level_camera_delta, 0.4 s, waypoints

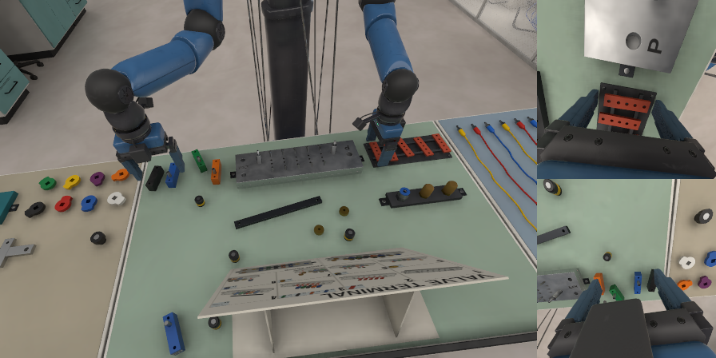R -302 498 413, 0 100 0, -98 0 -19, 94. L 284 633 565, 0 100 0, -11 0 99, 94. Base. Camera 659, -6 80 60, 100 7 0

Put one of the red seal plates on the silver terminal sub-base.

R500500500 L500500500500500500470 B500500500
